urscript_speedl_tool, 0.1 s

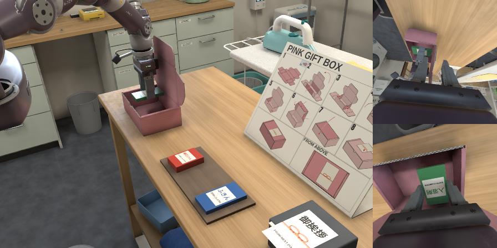R -172 514 1137, -1 100 -1, -41 1 91, 57. L -186 394 1301, 26 80 -54, 91 -2 42, 35. Base. Camera 596, -4 50 87, 100 7 0

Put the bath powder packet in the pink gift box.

speedl(in_tool([-0.005, -0.002, 0.177, 0.00, 0.00, 0.00]), a=5) # right
rq_move(121) # right
speedl(in_tool([0.000, 0.000, 0.000, 0.00, 0.00, 0.00]), a=5) # left
rq_move(159) # left
set_base([0.000, 0.000, 0.00])
